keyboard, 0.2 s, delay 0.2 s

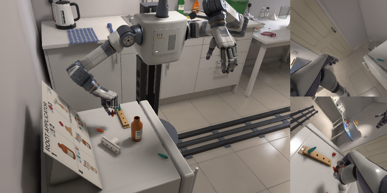R -134 704 870, 17 94 -29, 99 -16 7, 2, tips 15 34 124, 16 58 126, 6 44 66, -10 41 58, -22 41 53. L 293 411 830, 0 100 0, -35 0 94, 96, tips 15 12 123, 21 -106 124, 4 -106 125, -13 -107 122, -28 -104 102. Base. Camera 1638, 2 57 82, 100 -3 0

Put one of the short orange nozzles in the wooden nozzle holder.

R> r22 i6 e4 l3 x2
